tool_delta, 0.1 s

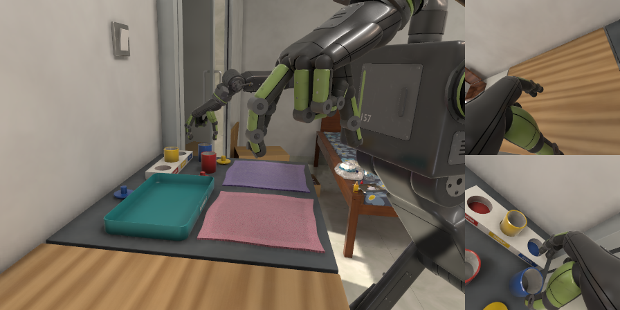R -102 250 1108, 0 100 2, -99 -1 10, 71, tips 15 4 124, 24 90 125, 6 90 125, -10 40 66, -22 40 59. L 83 76 333, 0 100 0, 96 0 29, 96, tips 15 12 123, 24 -105 124, 6 -106 125, -10 -40 66, -21 -39 60. Base. Camera 346, 1 28 96, 100 -2 0

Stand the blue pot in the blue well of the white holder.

R493493507501502505501t500499500i500501500m500500500r500500500l500500500 L500500500t500500500i500500500m500500500r500500500l500500500 B500500500
